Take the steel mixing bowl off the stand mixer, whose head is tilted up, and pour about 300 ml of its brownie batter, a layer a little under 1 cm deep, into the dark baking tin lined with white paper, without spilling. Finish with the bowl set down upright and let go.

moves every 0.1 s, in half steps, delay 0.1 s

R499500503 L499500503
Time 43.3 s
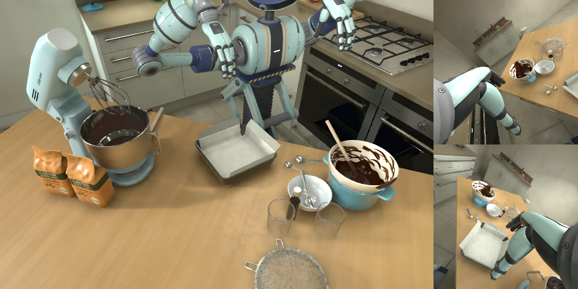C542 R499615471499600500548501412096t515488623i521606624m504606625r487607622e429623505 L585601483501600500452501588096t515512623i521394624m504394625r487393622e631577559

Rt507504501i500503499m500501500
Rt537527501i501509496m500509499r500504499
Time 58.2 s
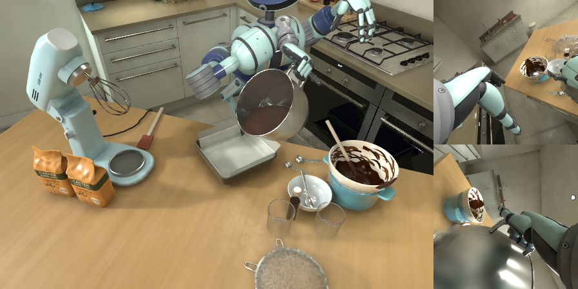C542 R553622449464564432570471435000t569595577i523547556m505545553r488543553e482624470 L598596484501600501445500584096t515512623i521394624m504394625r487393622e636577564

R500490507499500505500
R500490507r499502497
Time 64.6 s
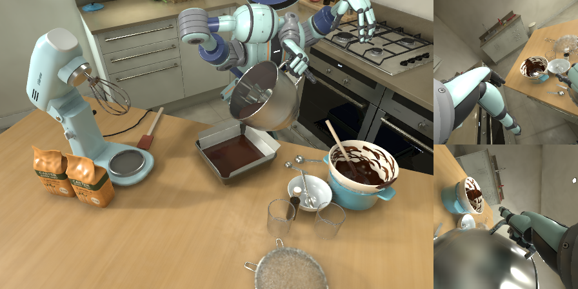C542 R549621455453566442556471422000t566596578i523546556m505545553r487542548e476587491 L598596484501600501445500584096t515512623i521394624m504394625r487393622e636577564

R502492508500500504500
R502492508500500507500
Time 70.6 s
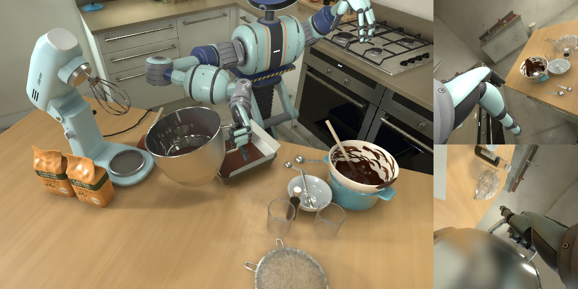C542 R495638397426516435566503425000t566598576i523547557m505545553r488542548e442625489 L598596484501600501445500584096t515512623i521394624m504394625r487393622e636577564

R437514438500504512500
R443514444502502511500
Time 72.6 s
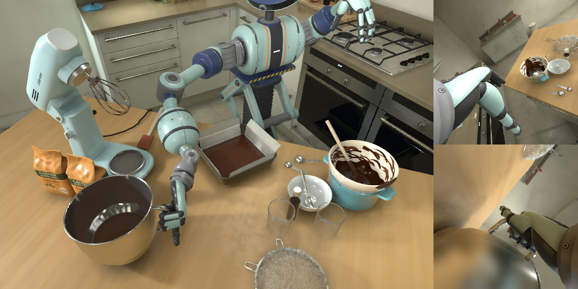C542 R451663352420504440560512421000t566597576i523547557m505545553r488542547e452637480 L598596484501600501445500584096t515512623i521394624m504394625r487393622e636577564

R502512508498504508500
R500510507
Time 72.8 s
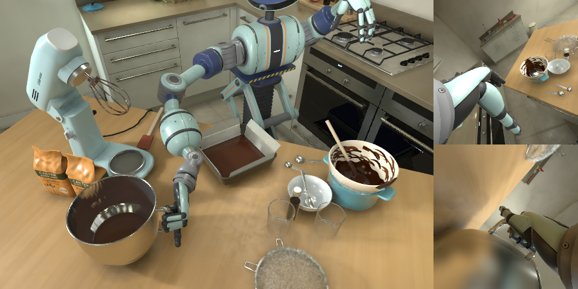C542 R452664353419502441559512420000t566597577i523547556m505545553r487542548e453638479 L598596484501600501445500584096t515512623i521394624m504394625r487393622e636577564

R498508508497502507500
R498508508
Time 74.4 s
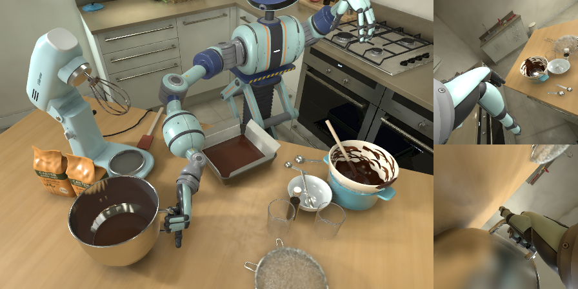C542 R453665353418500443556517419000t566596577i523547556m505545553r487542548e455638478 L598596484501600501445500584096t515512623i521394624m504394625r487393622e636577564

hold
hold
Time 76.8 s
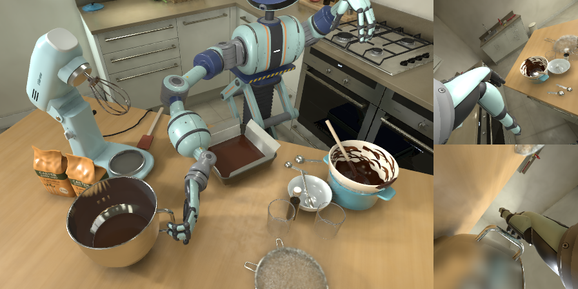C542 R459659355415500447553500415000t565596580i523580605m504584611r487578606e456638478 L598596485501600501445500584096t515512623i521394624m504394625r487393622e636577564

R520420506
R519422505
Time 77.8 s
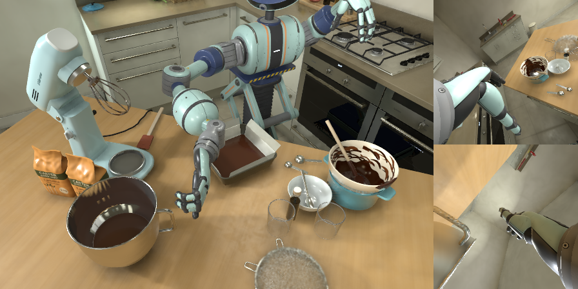C542 R467633355415501447553500415000t565596580i523580605m504584611r487578606e458628478 L598596485501600500445500584096t515512623i521394624m504394625r487393622e637577564

hold
R498498504
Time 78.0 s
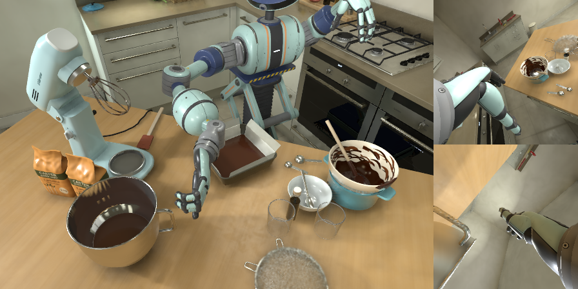C542 R466634355415501447553500415000t565596580i523580605m504584611r487578606e458629478 L598596485501600501445500584096t515512623i521394624m504394625r487393622e637577564

R497498502
hold
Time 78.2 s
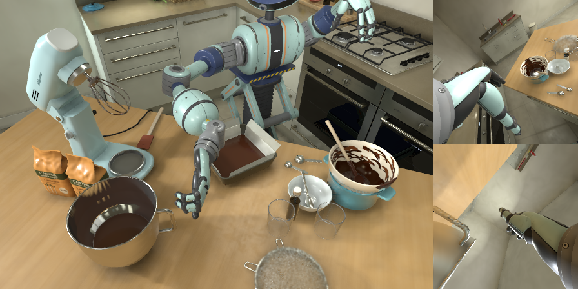C542 R466633355415501447553500415000t565596580i523580605m504584611r487578606e458629478 L598596485501600500445500584096t515512623i521394624m504394625r487393622e637577564

hold
hold
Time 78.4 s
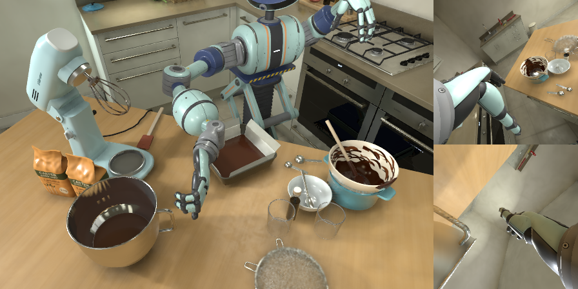C542 R466633355415501447553500415000t565596580i523580605m504584611r487578606e458629477 L598596485501600500445500584096t515512623i521394624m504394625r487393622e637577564

hold
hold
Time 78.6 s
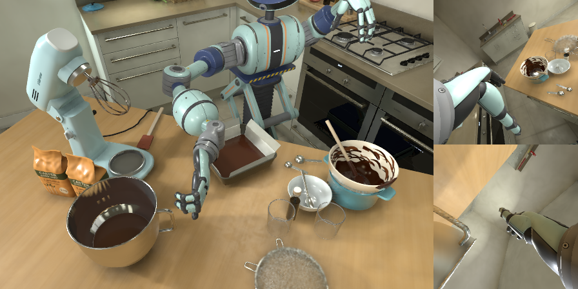C542 R466634355415501447553500415000t565596580i523580605m504584611r487578606e458629477 L598596485501600501445500584096t515512623i521394624m504394625r487393622e637577564

hold
hold
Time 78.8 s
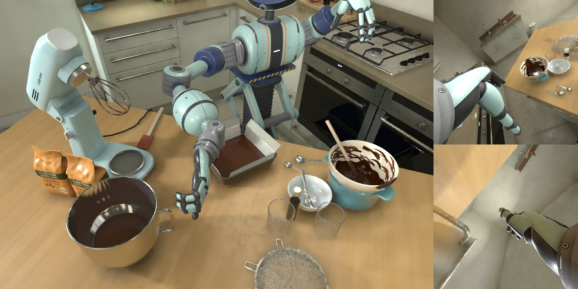C542 R466633355415501447553500415000t565596580i523580605m504584611r487578606e458629477 L598596485501600500445500584096t515512623i521394624m504394625r487393622e637577564

hold
hold
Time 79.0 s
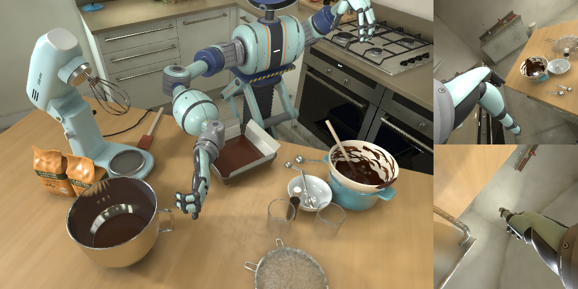C542 R466634355415501447553500415000t565596580i523580605m504584611r487578606e458629477 L598596485501600500445500584096t515512623i521394624m504394625r487393622e637577564

hold
hold
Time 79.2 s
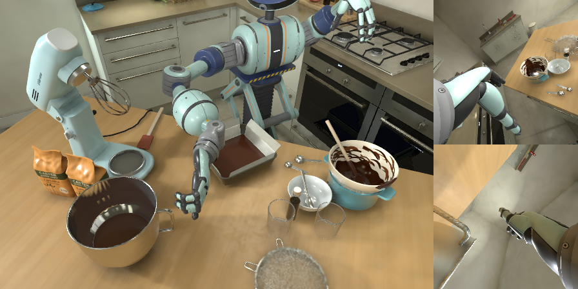C542 R466634355415501447553500415000t565596580i523580605m504584611r487578606e458629477 L598596485501600500445500584096t515512623i521394624m504394625r487393622e637577564

hold
hold
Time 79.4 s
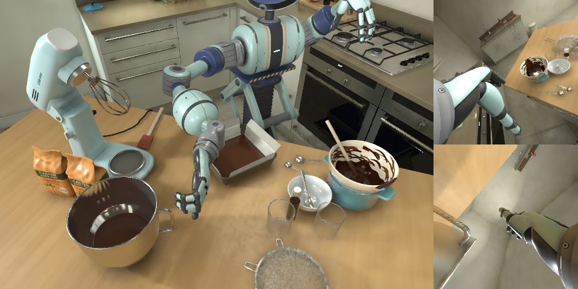C542 R466633355415501447553500415000t565596580i523580605m504584611r487578606e458629477 L598596485501600500445500584096t515512623i521394624m504394625r487393622e637577564

hold
hold
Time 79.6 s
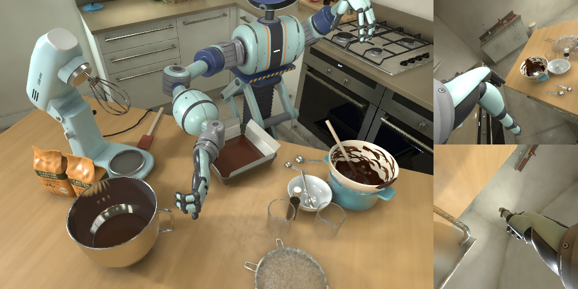C542 R466634355415501447553500415000t565596580i523580605m504584611r487578606e458629477 L598596485501600500445500584096t515512623i521394624m504394625r487393622e637577564

done
